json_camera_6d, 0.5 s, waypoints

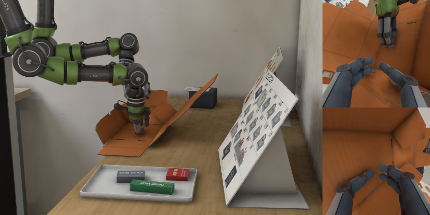R -68 69 1727, 13 52 84, 19 -85 50, 9, tips 0 -13 145, 12 13 147, -12 13 147. L -73 -40 1809, 50 77 -39, -82 57 7, 13, tips 0 16 145, 12 -15 146, -12 -15 146. Base. Camera 1367, -1 -97 -23
{"right": {"position": [-0.068, 0.069, 1.727], "rotation": [-0.974, -0.095, 0.207, 0.188, -0.848, 0.495], "gripper": 0.009, "thumb": [0.000, -0.013, 0.145], "index": [0.012, 0.013, 0.147], "middle": [-0.012, 0.013, 0.147]}, "left": {"position": [-0.073, -0.040, 1.809], "rotation": [-0.272, -0.287, -0.919, -0.822, 0.565, 0.067], "gripper": 0.013, "thumb": [0.000, 0.016, 0.145], "index": [0.012, -0.015, 0.146], "middle": [-0.012, -0.015, 0.146]}, "base": [0.000, 0.000, 0.000]}

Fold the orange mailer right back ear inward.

{"right": {"position": [-0.072, 0.081, 1.727], "rotation": [-0.973, -0.107, 0.206, 0.198, -0.844, 0.499], "gripper": 0.043, "thumb": [0.000, -0.047, 0.150], "index": [0.012, 0.014, 0.146], "middle": [-0.012, 0.014, 0.146]}, "left": {"position": [-0.058, 0.021, 1.784], "rotation": [-0.388, -0.006, -0.922, -0.831, 0.435, 0.346], "gripper": 0.016, "thumb": [0.000, 0.017, 0.145], "index": [0.012, -0.016, 0.147], "middle": [-0.012, -0.016, 0.146]}, "base": [0.000, 0.000, 0.000]}
